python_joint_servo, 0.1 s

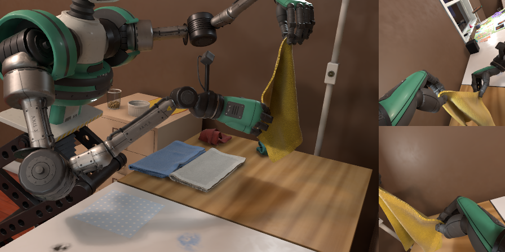R joints 39 31 -27 118 26 -48 92, 610 -46 392, 38 85 -36, 92 -39 6, 0, tips 14 35 126, 20 52 126, 4 49 126, -13 47 122, -28 49 109. L joints 108 30 -58 69 102 -72 -21, 641 54 565, 15 -28 -95, -46 83 -31, 0, tips 16 -42 123, 20 -58 125, 4 -54 123, -13 -53 122, -28 -55 109. Torso joints 167. Base. Camera 676 -990 670, -24 91 -33, 96 28 7
right.servo_j([0.687, 0.541, -0.469, 2.053, 0.449, -0.843, 1.610])
right.gripper.move(0.000)
right.move_thumb(0.014, 0.035, 0.126)
right.move_index(0.020, 0.052, 0.126)
right.move_middle(0.004, 0.049, 0.126)
right.move_ring(-0.013, 0.047, 0.122)
right.move_little(-0.028, 0.049, 0.109)
left.servo_j([1.878, 0.524, -1.019, 1.197, 1.772, -1.249, -0.371])
left.gripper.move(0.000)
left.move_thumb(0.016, -0.042, 0.123)
left.move_index(0.020, -0.058, 0.125)
left.move_middle(0.004, -0.054, 0.123)
left.move_ring(-0.013, -0.053, 0.122)
left.move_little(-0.028, -0.055, 0.109)
torso.move(0.167)
base.move(0.000, 0.000, 0.000)

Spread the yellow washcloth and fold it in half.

right.servo_j([0.735, 0.601, -0.473, 2.084, 0.516, -0.922, 1.564])
right.move_thumb(0.017, 0.061, 0.115)
right.move_index(0.020, 0.037, 0.120)
right.move_middle(0.005, 0.041, 0.122)
right.move_little(-0.028, 0.050, 0.109)
left.servo_j([1.877, 0.554, -1.036, 1.257, 1.734, -1.233, -0.291])
left.move_thumb(0.017, -0.058, 0.116)
left.move_index(0.020, -0.047, 0.121)
left.move_middle(0.004, -0.052, 0.122)
